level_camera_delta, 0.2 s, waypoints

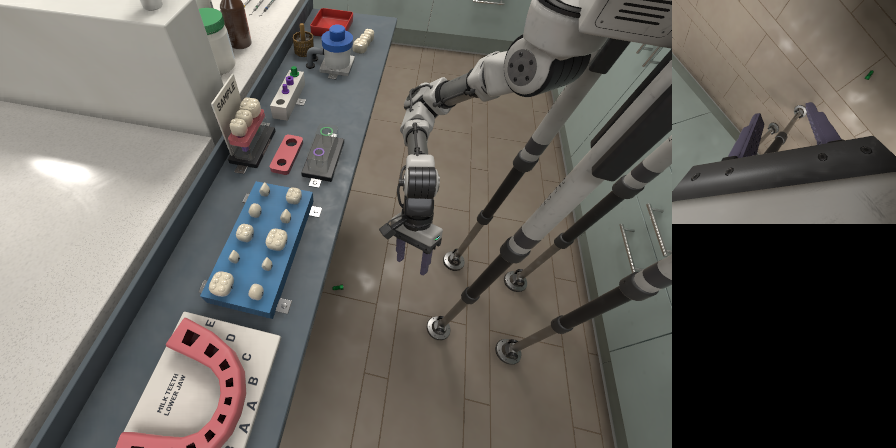R 184 735 357, 5 93 -38, -69 30 66, 60. Base. Camera 1403, -1 84 54, 100 1 0

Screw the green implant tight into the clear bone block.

R500523500
